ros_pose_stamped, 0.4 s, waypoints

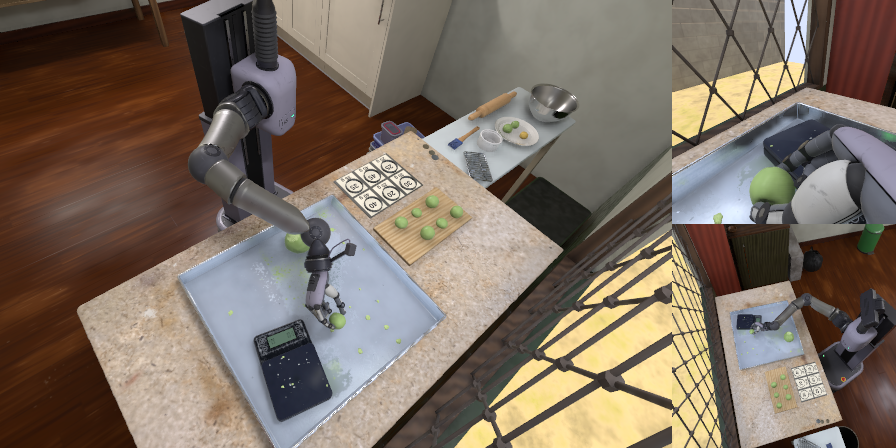R 620 -488 101, 75 -4 -66, -5 -100 0, 17, tips 12 19 105, 12 60 106, 6 36 61, -8 34 54. Base. Camera 701 -772 863, -24 54 -81, 85 52 10
pose: {position: {x: 0.6202, y: -0.4879, z: 0.1012}, orientation: {x: 0.911, y: -0.021, z: 0.412, w: 0.012}}
gripper: {position: 0.0167}
thumb: {thumb_x: 0.0123, thumb_y: 0.0187, thumb_z: 0.1048}
index: {index_x: 0.0121, index_y: 0.0596, index_z: 0.1056}
middle: {middle_x: 0.0055, middle_y: 0.0364, middle_z: 0.0610}
ring: {ring_x: -0.0082, ring_y: 0.0338, ring_z: 0.0540}
base: {forward: 0.0000, left: 0.0000, turn_left: 0.000}

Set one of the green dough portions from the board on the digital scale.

pose: {position: {x: 0.6007, y: -0.5989, z: 0.0866}, orientation: {x: 0.904, y: -0.102, z: 0.412, w: 0.048}}
gripper: {position: 0.0133}
thumb: {thumb_x: 0.0125, thumb_y: 0.0211, thumb_z: 0.1041}
index: {index_x: 0.0124, index_y: 0.0562, index_z: 0.1047}
middle: {middle_x: 0.0055, middle_y: 0.0365, middle_z: 0.0613}
ring: {ring_x: -0.0082, ring_y: 0.0338, ring_z: 0.0541}
